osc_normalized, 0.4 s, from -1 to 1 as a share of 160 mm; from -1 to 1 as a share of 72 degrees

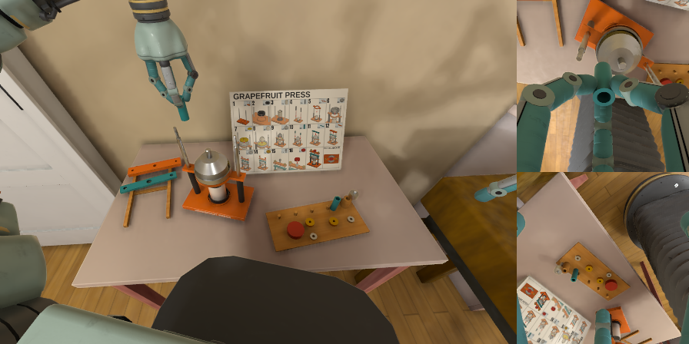R 333 -370 341, 0 0 -100, -64 77 0, 142, tips 0 -82 147, 71 41 147, -71 41 147. L 501 282 369, 1 -1 -100, 83 -55 1, 15, tips 0 16 146, 13 -7 146, -13 -7 146. Base. Camera 103 15 599, 67 14 -73, 20 -98 0

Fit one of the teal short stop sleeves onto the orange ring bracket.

[0.002, 0.004, 0.001, 0.000, 0.000, 0.000, -1.00, 0.000, 0.000, 0.000, 0.000, 0.000, 0.000, 0.000, 0.000, 0.000, -0.029, 0.112, -0.020, 0.000, 0.000, 0.000, 1.00, 0.000, 0.000, 0.000, 0.000, 0.000, 0.000, 0.000, 0.000, 0.000, 0.000, 0.000, 0.000]
